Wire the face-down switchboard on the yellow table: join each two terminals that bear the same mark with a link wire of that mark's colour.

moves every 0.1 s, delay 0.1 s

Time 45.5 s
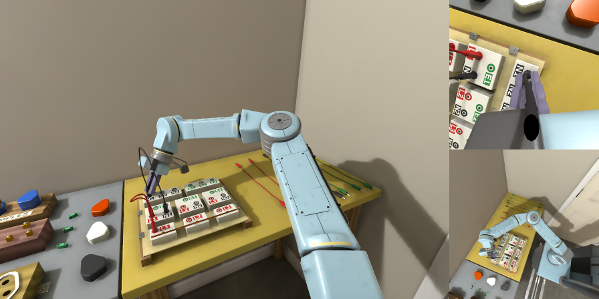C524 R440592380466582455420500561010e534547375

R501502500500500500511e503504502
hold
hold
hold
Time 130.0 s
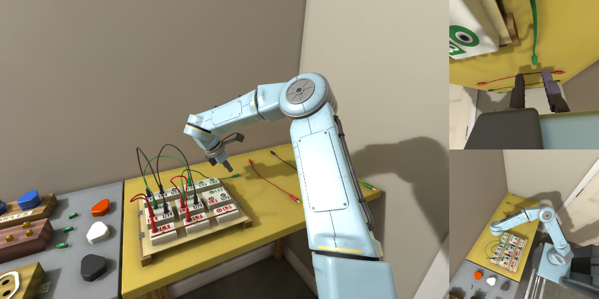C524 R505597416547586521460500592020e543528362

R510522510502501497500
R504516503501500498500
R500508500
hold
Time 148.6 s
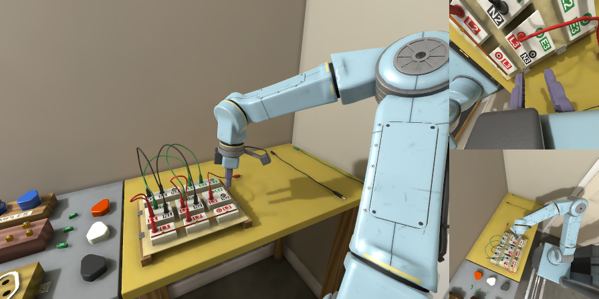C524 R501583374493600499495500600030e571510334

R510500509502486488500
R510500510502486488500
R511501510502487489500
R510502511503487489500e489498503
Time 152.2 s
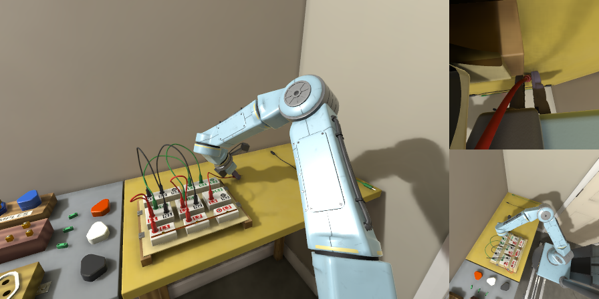C524 R510605418548581532445500583011e544525360

hold
hold
R500485497497501505500e510495494
R500469494494503510500e517488487
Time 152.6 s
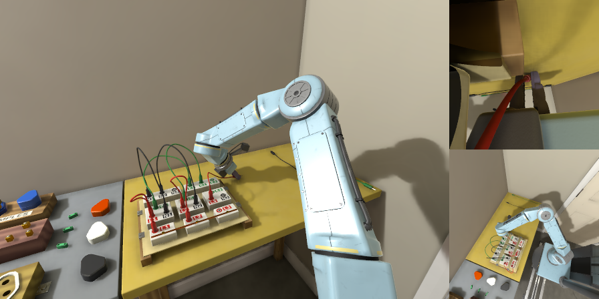C524 R510603418546583530445500584010e545525359

R500460492492504513500e519485484
R499460491491505515500e519486483
R500463485491505516500e521488482
R499466479492505517500
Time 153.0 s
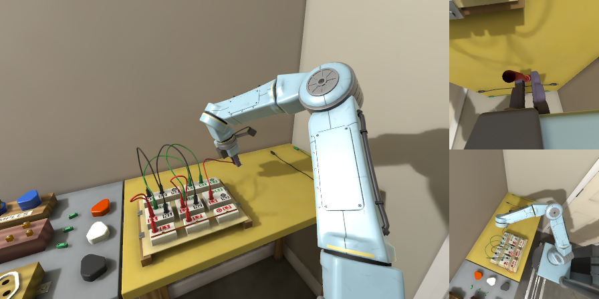C524 R510586413529594516451500587010e554519352

R499473470492505517500
R499481464492505517500
R500490460492506517500e534495479
R499497458492506517500e538500480
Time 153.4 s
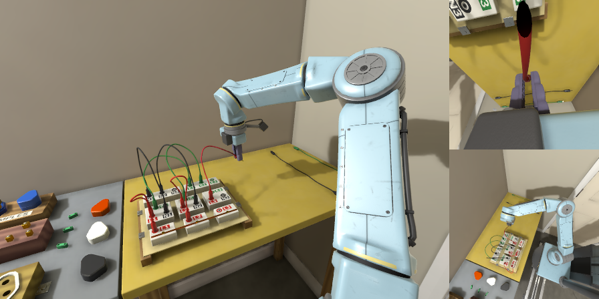C524 R510577398505600503458499591010e567514343

R499500457492505518500
R499501458493505518500
R498501457493505518500
R495501457494505518500
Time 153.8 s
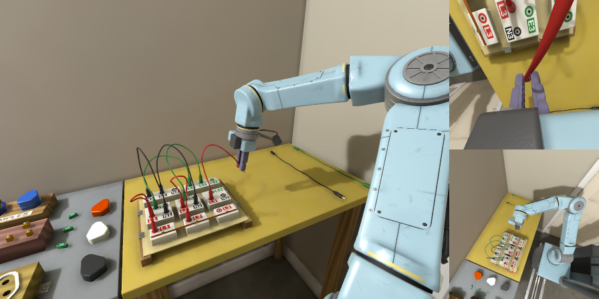C524 R510577380478597492465500594010e584516334

R490501459494505518500e537518486
R484502462494505518500e533521492
R474502472495505518500e523521503
R466504481495505518500
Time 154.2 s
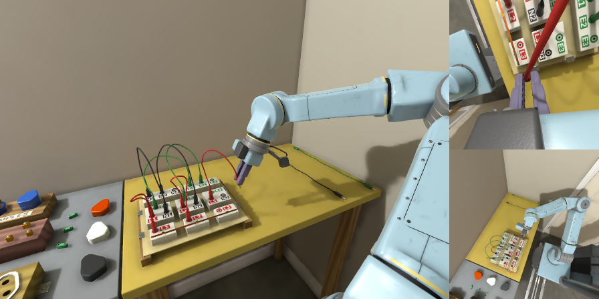C524 R503577364452587487472499596010e598524331

R468512489495505517500
R476518494496504515500
R487513497498503510500
hold
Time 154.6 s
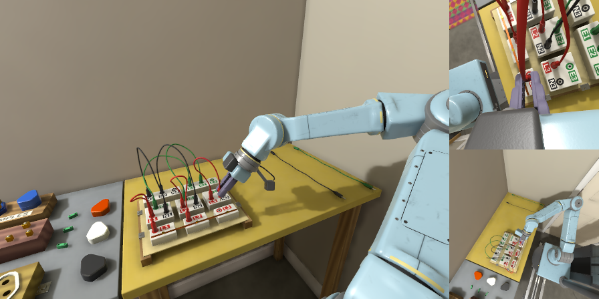C524 R493583360435574485478500597010e601532338

hold
hold
hold
hold
R500505500
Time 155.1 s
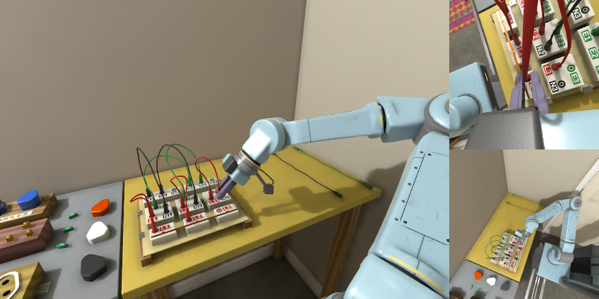C524 R493583360434574485478500598010e601532338

R499510500
R499512500
R499511500
R500512500
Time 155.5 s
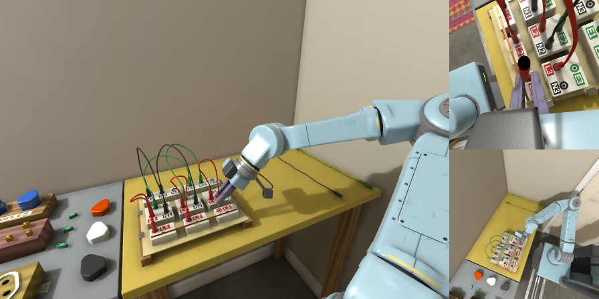C524 R492588360434574485478500598010e601534339

R500512500
R500507500
R500505500
hold
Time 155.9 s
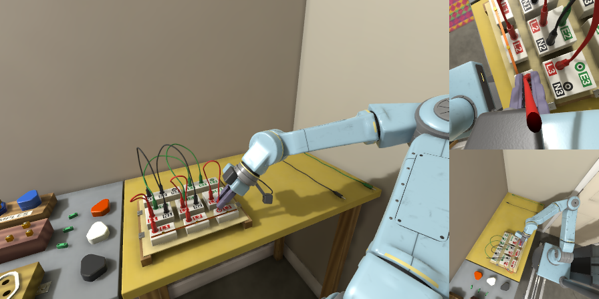C524 R492591360434574485478500598010e601534340

hold
hold
R499505500
R499509500
R500510501
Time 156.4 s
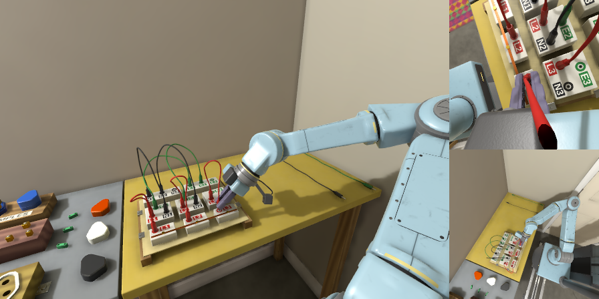C524 R492592360434574485478500598010e601535341

R499510501
R499510501500500499500
hold
R499505501
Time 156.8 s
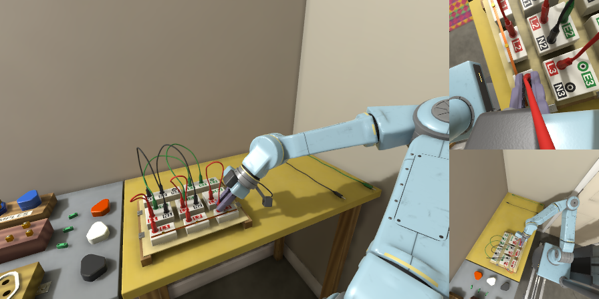C524 R492593360434573485478499598010e601535341

R499500500
R499499500
hold
hold
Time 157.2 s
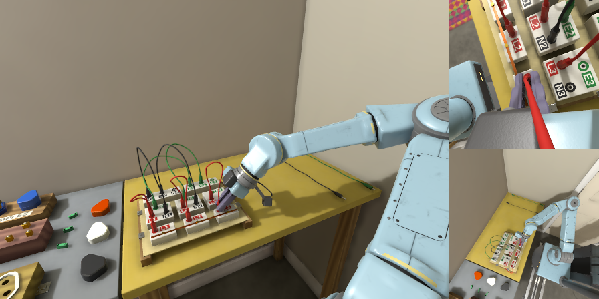C524 R492593360435574485478500598010e600534341

R500500500
R500502499500500501511
hold
R500501499500500500500
hold
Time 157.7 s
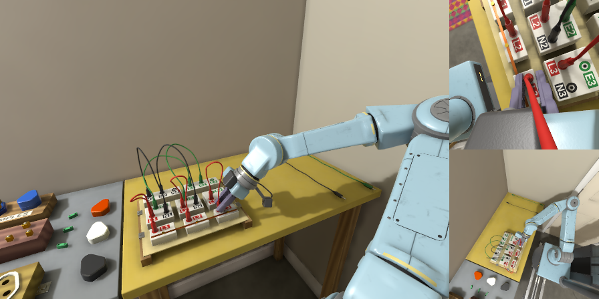C524 R492593360434574485478500598021e600535341

R502498500
R509490500501503496500
R517482500501506492500
R522481501501509489500
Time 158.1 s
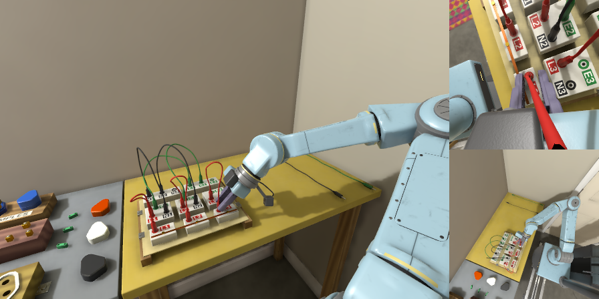C524 R495590359437577488481500598021e601529334

R524486505501511487505
R525490506501511486500
R527494507500511486500
R529498508499512486500
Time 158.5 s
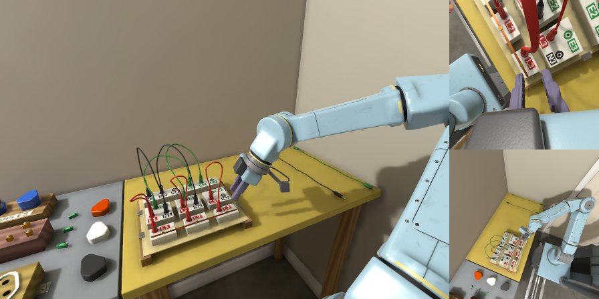C524 R506584362452588499497500600026e596516319

R528500507499512486500
R529500508498511485500
R529500508498511485500
R528501508497512486500
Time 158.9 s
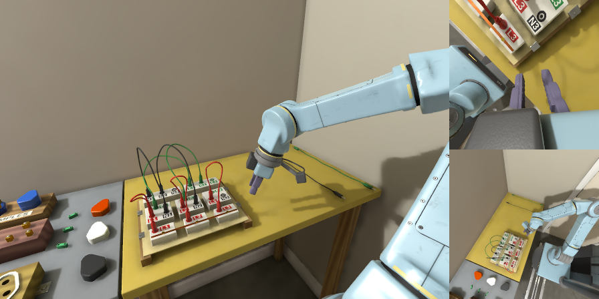C524 R519584366473596504515500599026e588507310

R528502507496512486500
R528502508495511486500
R528501508495511486500
R528501508495512486500
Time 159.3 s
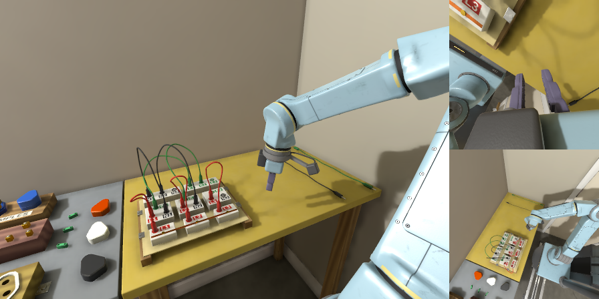C524 R531584370494600502533500595026e577501309

R527502508494512486500e484496510
R528502508493511487500
R528501508493511488500
R527501507492511488500
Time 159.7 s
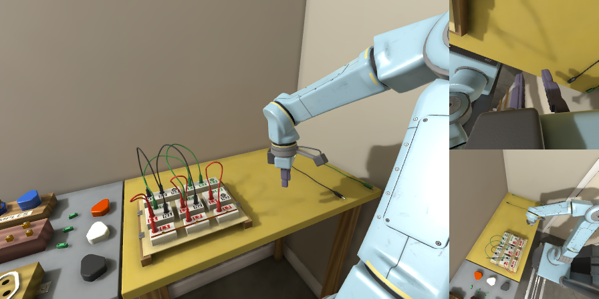C524 R543585374514599492549500587026e571500314

R527501508491511488500
R528502508491512488500
R528502508491512489500
R527502508490511490500e505513525
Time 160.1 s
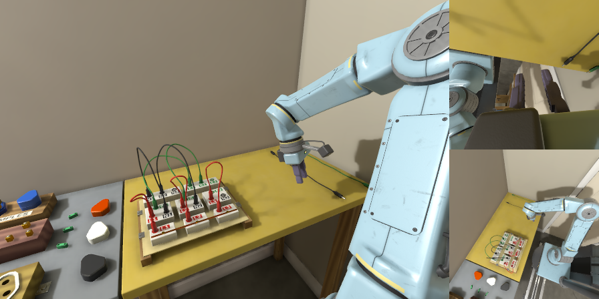C524 R555585377528593476564500576026e570504323

R528502508489511490500e506515527
R527503508489511490500e504516527
R527505508489511490500e503517527
R527507508488512491500
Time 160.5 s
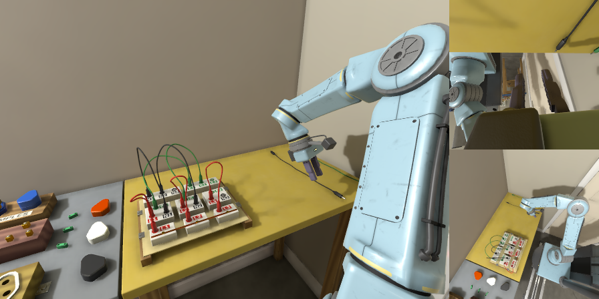C524 R568586381536582457577500564026e572511335

R525509507488511492500
R524513507487511492500
R523516507487511493500
R520519506487511494500
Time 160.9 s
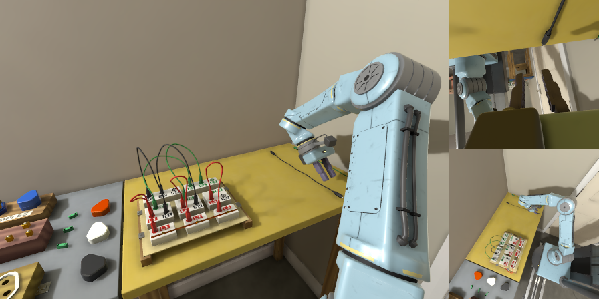C524 R578591385536568436587500549026e572521348

R516521505488511495500
R508514503493507497500
hold
hold
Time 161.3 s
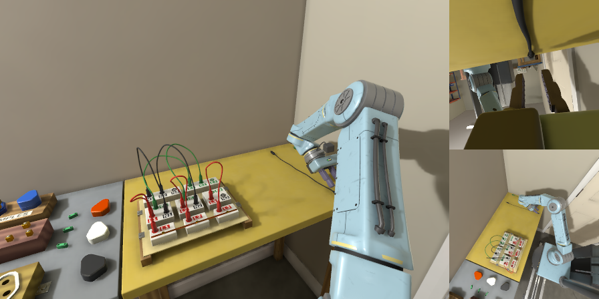C524 R584598387531556423593500537026e572528356

hold
R506509497500500500494e509505500
R511518495e515509500
R509518496e512510502
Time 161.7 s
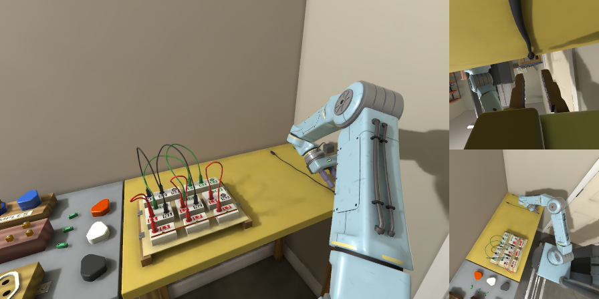C524 R585600386531556423593500538020e575530356

R502513498e507507502
R500507500
hold
hold
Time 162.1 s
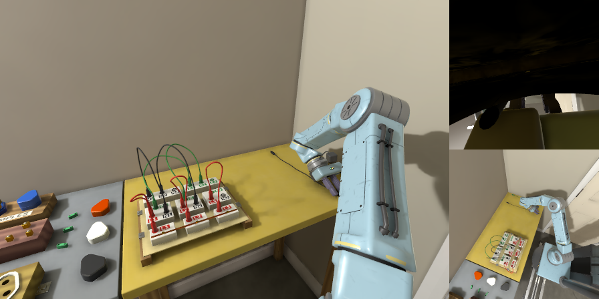C524 R587605385531556423593500538020e577532357

R500501500500500500480
hold
hold
hold
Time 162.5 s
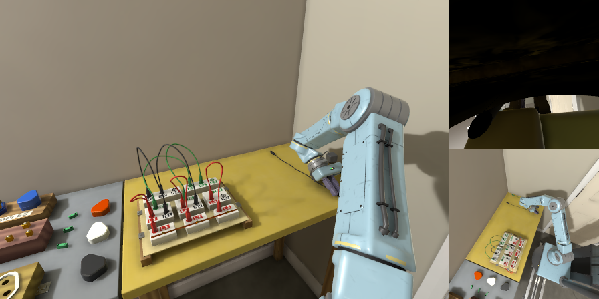C524 R587605386531556423593500538011e577532357

hold
hold
R496486499504497502500
R493472499509494504500
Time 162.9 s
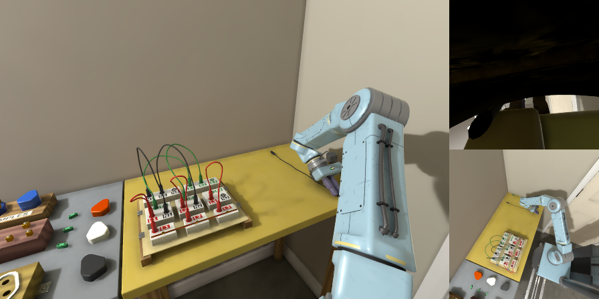C524 R586603386532558425592500539010e576530355

R489466499513492505500
R485469499514492506500e498470467
R479470498515491507500e498472466
R475476498514491508500e496474469
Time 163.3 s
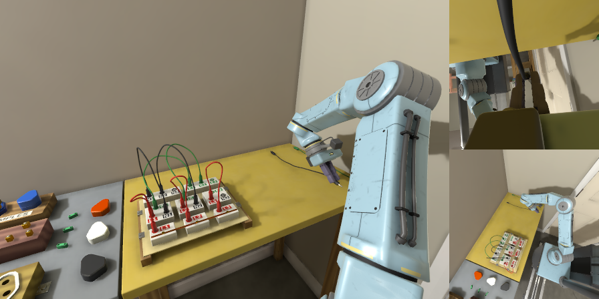C524 R580589385534575443586499551010e575517341

R469483498513491509500e495478473
R466489498514491509500e496482474
R465495498513492509500
R464499498513492510500
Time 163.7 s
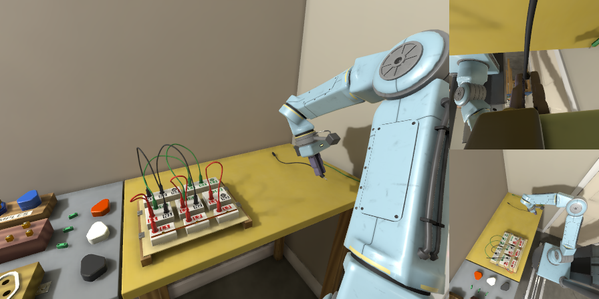C524 R566584383529588464578500562010e574508330

R463500498513491511500
R463500498513491511500e500491481
R463501498512491512500e502493483
R465501498511491512500e503494484
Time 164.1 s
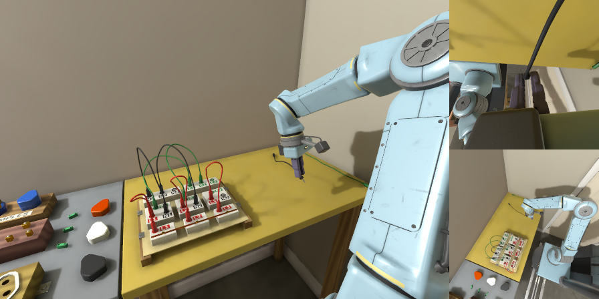C524 R549584382517597484569500573010e573504322

R465501498511491512500e504496486
R464501498511491512500e506498488
R464500498510492513500
R463500498510491514500
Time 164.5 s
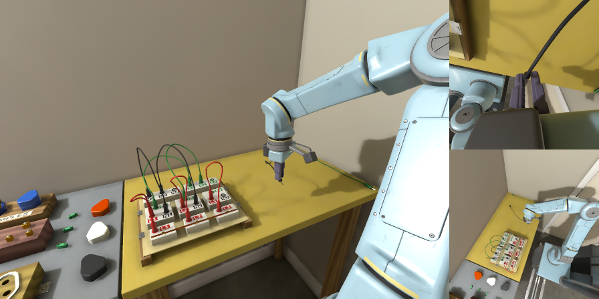C524 R533584380499600501558500581010e575503317

R464501499510491514500
R465501499509491514500
R464501498508491514500
R464501498508492514500e517512511
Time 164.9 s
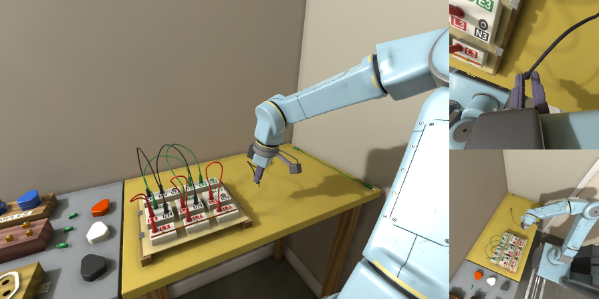C524 R517584379477597512546500589010e580505317

R464501499507491515500e517515515
R464501499507491515500e515516517
R463501498506491515500e512517519
R467500499505492514500e510516519
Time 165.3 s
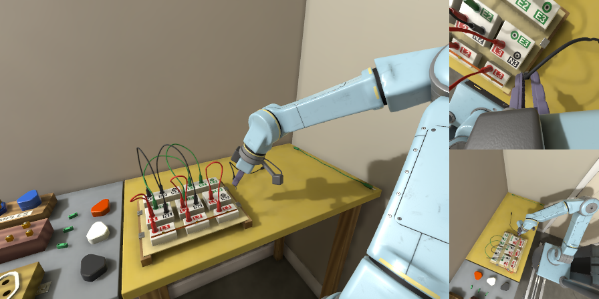C524 R501585377454587517534500594010e586511324

R480500499503495509500
R493500500
hold
hold
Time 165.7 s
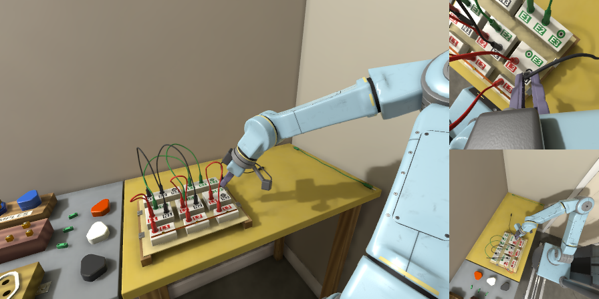C524 R496585377447583516530500595010e587514328

hold
hold
hold
hold
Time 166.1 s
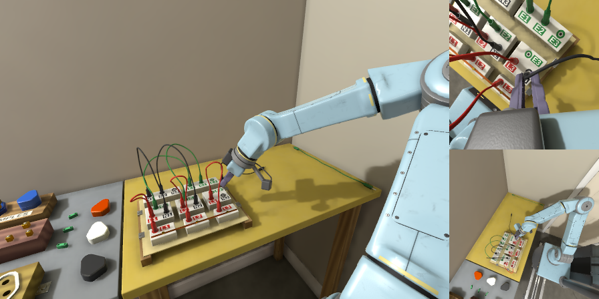C524 R496585377447583516530500595010e587514328

R500507500501499500500
R500513500
R500514500500500500500
R500513499
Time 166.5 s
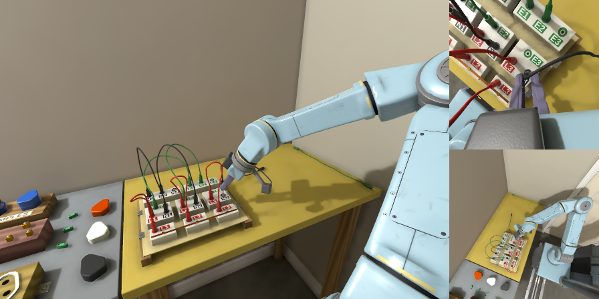C524 R496589377447583516529500596010e587515329

R500512500
R500511500
R500511500
R500512500
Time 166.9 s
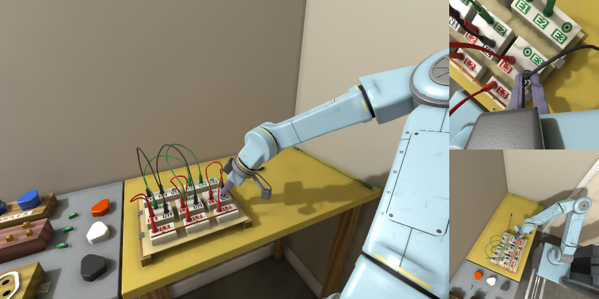C524 R496593377446582517529499596010e586515330

R500510500
hold
R500505501
R500500500
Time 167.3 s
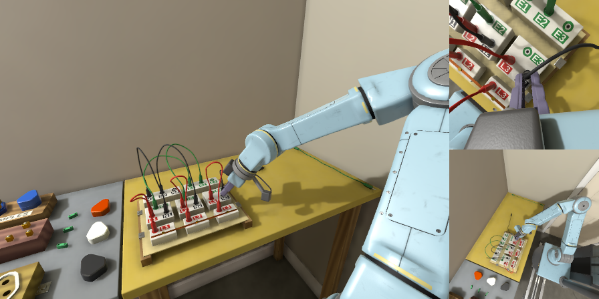C524 R496593377446582517529499596010e586515330

R500499500
hold
hold
R500500499
R500502499500500500511
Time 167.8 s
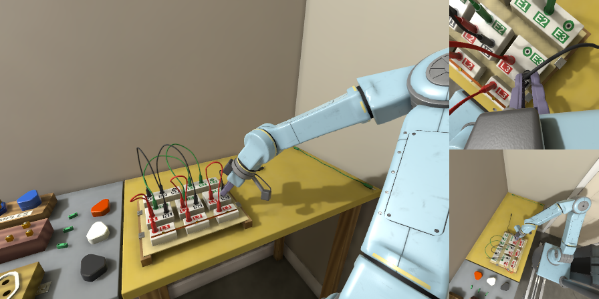C524 R496593377447583517529500596010e586515330

hold
R500502499
hold
R501499499
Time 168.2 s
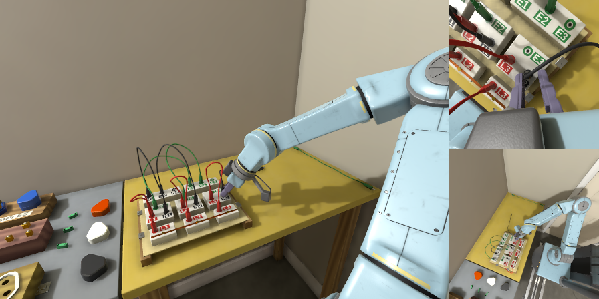C524 R496593376447583516529500596021e585515330

R507491496499498496500
R513484493498495492500
R516483496497493489500
R518485502496491487508
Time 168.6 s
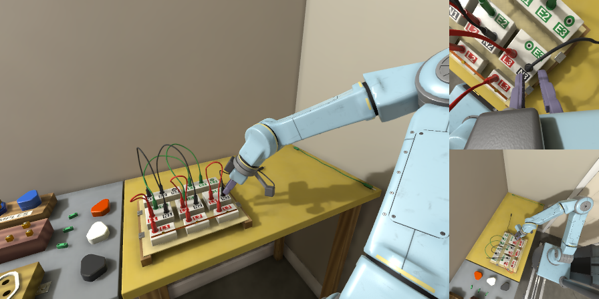C524 R499589375453587513525499597021e587514327

R519489509496490485500
R518494515497490485500
R516498519498490485500
R516499520498491485500
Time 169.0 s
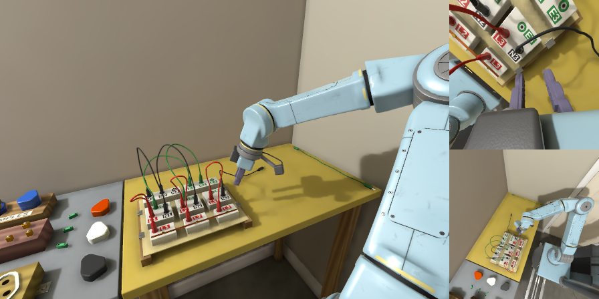C524 R507584380472596503510500599029e582512330

R515500520499491485500
R514501521499490485500
R514502522500490484500e480501517
R514502522501490484500
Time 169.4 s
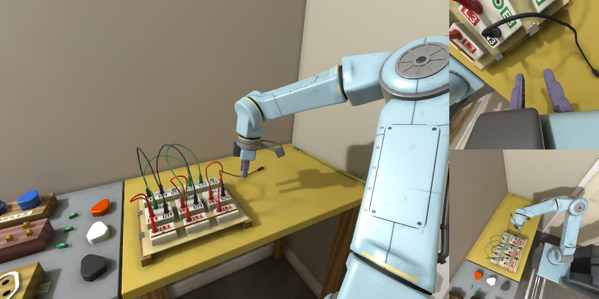C524 R514585389494600499495500600029e573512336

R514502522501490484500
R513502522502491485500
R514502522503491485500
R514502521503490485500
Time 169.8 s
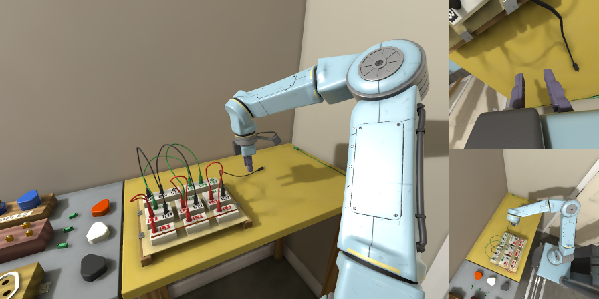C524 R519585399517598503481500598029e564512341

R513502522503490485500
R513503521504491485500
R514503521505490485500
R513504521505490486500
